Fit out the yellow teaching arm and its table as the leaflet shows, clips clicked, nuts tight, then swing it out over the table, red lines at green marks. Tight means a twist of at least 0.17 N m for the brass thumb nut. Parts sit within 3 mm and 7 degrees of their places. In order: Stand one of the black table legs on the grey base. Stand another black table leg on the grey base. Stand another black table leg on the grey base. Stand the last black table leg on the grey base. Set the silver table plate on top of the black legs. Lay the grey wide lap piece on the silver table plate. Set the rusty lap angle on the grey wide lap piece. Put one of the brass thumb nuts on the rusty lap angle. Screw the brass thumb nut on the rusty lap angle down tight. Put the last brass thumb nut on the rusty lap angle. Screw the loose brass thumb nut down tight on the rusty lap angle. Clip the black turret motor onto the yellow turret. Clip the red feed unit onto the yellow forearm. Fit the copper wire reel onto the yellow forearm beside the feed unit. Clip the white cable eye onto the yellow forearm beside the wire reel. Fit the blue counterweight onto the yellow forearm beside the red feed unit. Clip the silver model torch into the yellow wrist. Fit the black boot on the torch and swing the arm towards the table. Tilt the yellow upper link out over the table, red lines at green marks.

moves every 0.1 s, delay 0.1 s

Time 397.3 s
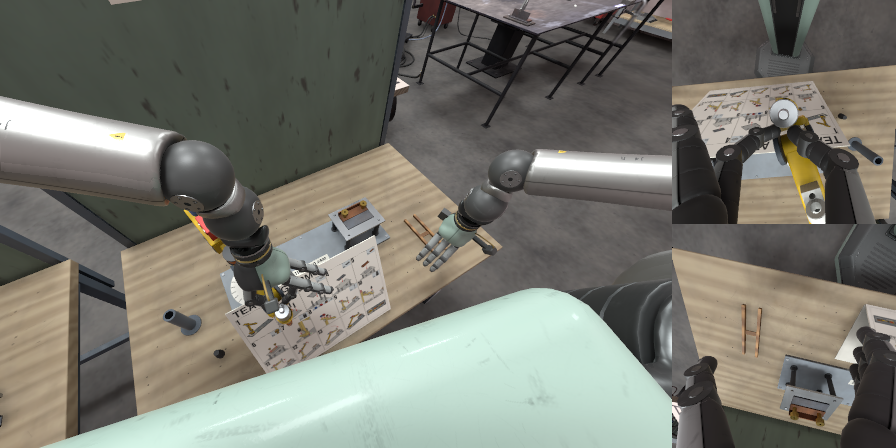C557 R576657334503599516430514430126t500414638i523585640m500585640r477584640e630553290 L469625286510597478406502465007t500513644i523400632m500488646r477398630e396521287

Lt500508503
Lt500508502
Lt500508502m500494502
Lt500508502
Lt500508502m500499500
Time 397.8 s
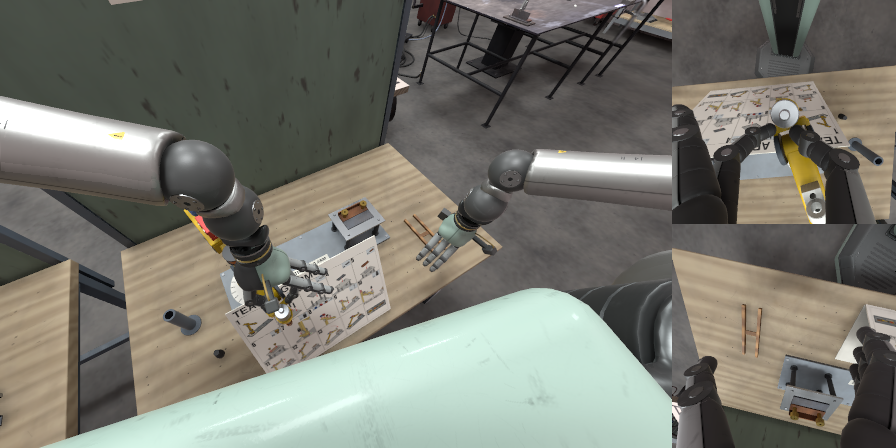C557 R576657335503599516430514430126t500414638i523585640m500585640r477584640e630553290 L469625286510597478406502465016t500515645i523400632m500482648r477398630e396521287

Lm500504498
Lt500508502
L497499499m500503499
L496494499
L496491499m500501500
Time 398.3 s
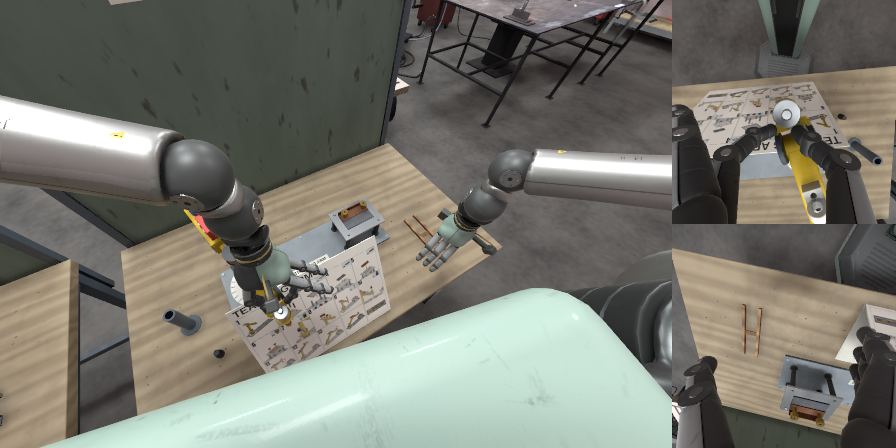C557 R576657335503599516430514430126t500414638i523585640m500585640r477584640e630553290 L469624286510597478406502465016t500518645i523400631m500485647r477398630e396521287

L497490499
L499491498t500502501
L500493497t500497499
Lt500494498
hold
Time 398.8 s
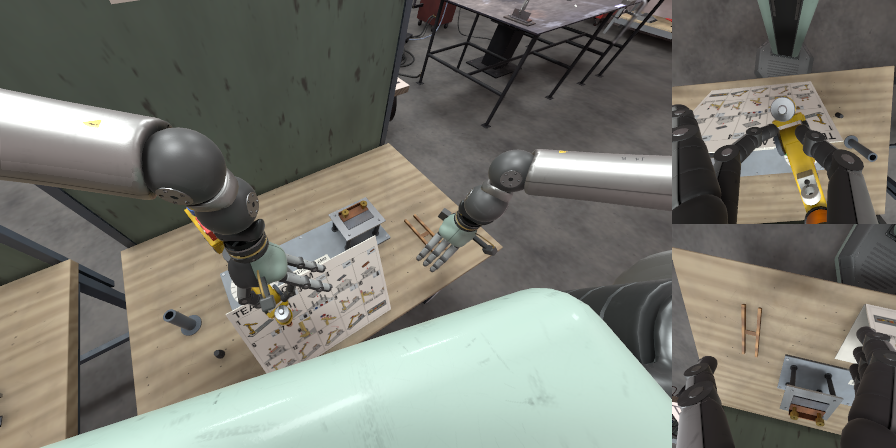C557 R576657334503599516430514430126t500414638i523585640m500585640r477584640e630553289 L469620285510597479406502465018t500521646i523400631m500485647r477398630e395518284

Lt500496499
L499499499
hold
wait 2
L500501498t500504500m500496500
L500502499t500507500m500493500
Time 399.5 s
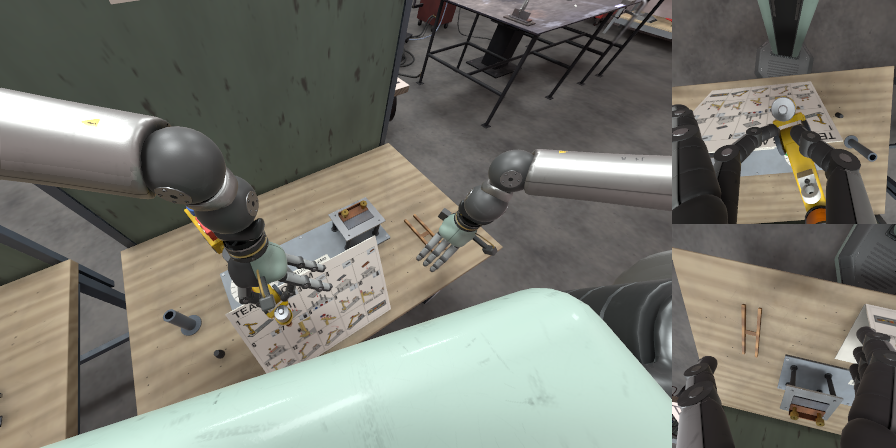C557 R576657334503599516430514430126t500414638i523585640m500585640r477584640e630553289 L469620285510597479406502465014t500517645i523400631m500485647r477398630e395518284

L499501499t500510500m500490500
Lt500511500m500489500
hold
hold
L499494498
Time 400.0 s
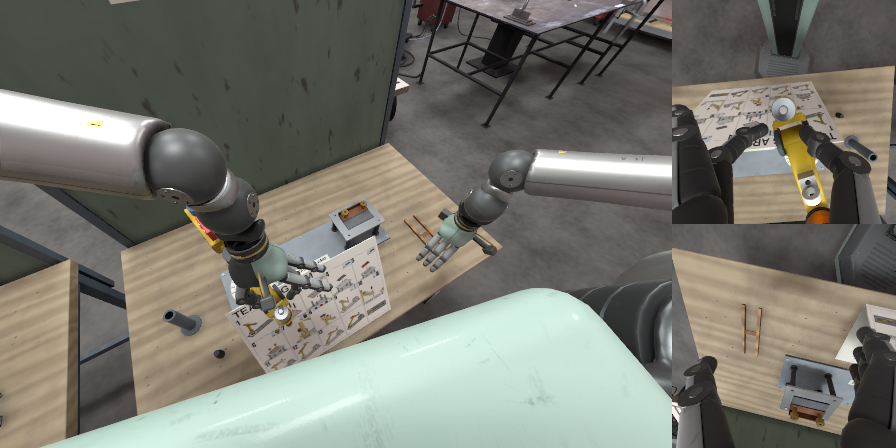C557 R576657334503599516430514430126t500414638i523585640m500585640r477584640e630553289 L469620285510597478406502465037t500528645i523400631m500473647r477398630e395519285

L499488498
L499479499t500501500
L499473499
L499472498e498482488
L500476498
